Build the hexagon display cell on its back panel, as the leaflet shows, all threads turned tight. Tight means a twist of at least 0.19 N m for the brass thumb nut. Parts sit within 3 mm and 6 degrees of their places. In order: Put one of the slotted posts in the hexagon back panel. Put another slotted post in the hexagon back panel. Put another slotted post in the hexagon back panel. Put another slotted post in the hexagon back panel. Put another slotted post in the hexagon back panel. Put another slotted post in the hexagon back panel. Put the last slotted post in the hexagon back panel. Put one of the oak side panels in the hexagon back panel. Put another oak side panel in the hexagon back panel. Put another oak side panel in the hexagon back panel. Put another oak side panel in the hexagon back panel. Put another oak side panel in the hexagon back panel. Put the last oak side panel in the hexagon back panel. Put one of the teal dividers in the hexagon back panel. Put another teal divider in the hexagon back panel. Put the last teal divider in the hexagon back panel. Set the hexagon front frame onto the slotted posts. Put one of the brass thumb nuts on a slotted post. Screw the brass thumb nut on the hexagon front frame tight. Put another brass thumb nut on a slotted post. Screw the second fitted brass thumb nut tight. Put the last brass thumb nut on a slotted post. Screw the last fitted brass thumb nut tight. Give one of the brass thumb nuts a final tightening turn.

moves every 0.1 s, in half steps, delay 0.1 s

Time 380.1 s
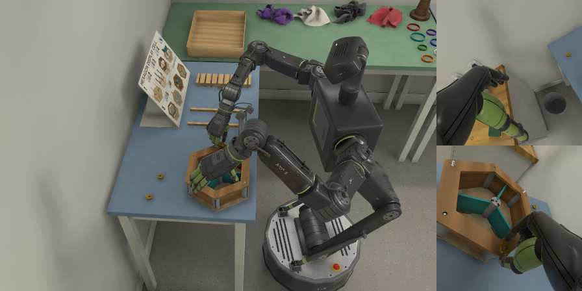C547 R492807537501600500443500418017t511524625i519567625m507545569r490542562l478541555e535758628 L490725428500600500600500510096t515512623i521394624m504394625r487393622l472396602e569725408

Rt494509499i506492499
Rt504512499i498489498
Rt511515498i492485495
Rt512515498i491484495
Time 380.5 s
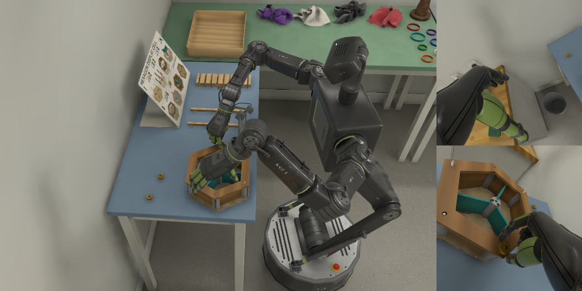C547 R492807537501600500443500418003t501533625i530558625m507545569r490542562l478541555e535758628 L490725428500600500600500510096t515512623i521394624m504394625r487393622l472396602e569725408

Rt514509499i493488496
Rt514509498i493488495
Rt515510497
Ri494487494
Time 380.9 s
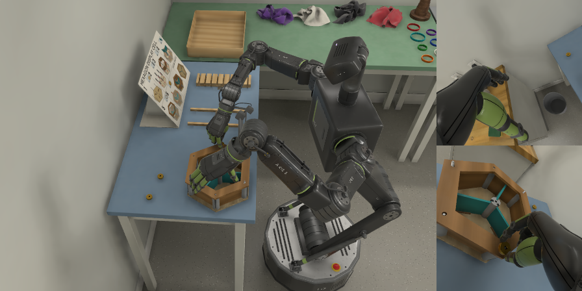C547 R492807537501600500443500418004t504532625i527559626m507545569r490542562l478541555e535758628 L490725428500600500600500510096t515512623i521394624m504394625r487393622l472396602e569725408

Rt513514496i494486494
Rt512516495
Ri496484494
Rt510518494
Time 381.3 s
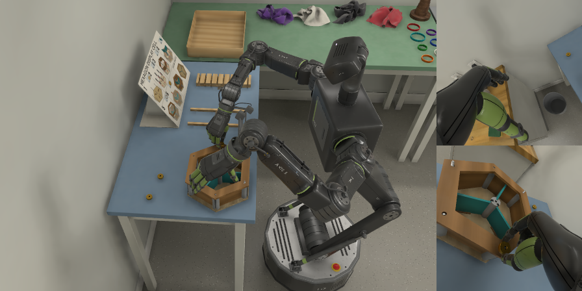C547 R492807537501600500443500418010t510529625i521562626m507545569r490542562l478541555e535758628 L490725428500600500600500510096t515512623i521394624m504394625r487393622l472396602e569725408

Ri499484494
Rt502498499i498502499
Rt500495499i498505499
Rt498496500i501504500
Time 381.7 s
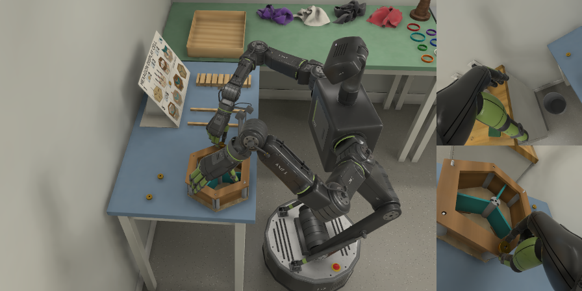C547 R492807537501600500443500418012t515527625i516563625m507545569r490542562l478541555e535758628 L490725428500600500600500510096t515512623i521394624m504394625r487393622l472396602e569725408

Rt493498500i506502500
Rt488503500i512497500
Rt486507500i513494500
Rt491508500i509492500
